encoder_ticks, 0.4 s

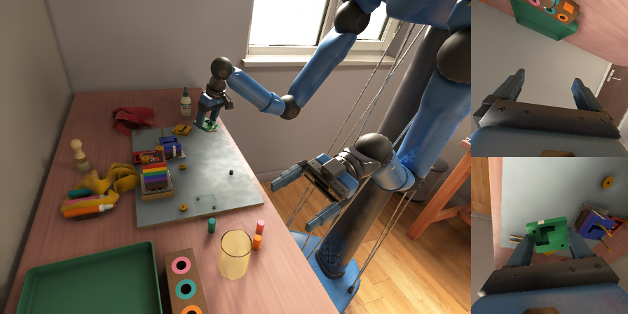R joints 0 20 104 -8 -113 49, 565 -241 131, 19 -12 -97, 79 61 8, 67. L joints 17 -15 144 0 -57 8, 487 341 267, 91 28 -31, -33 93 -13, 94. Torso joints 805. Base. Camera 715 651 626, -25 -77 -59, -97 24 9
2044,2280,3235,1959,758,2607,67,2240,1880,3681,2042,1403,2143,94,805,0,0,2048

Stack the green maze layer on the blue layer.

2011,2493,2948,1940,756,2837,57,2240,1880,3682,2043,1403,2142,94,805,0,0,2048
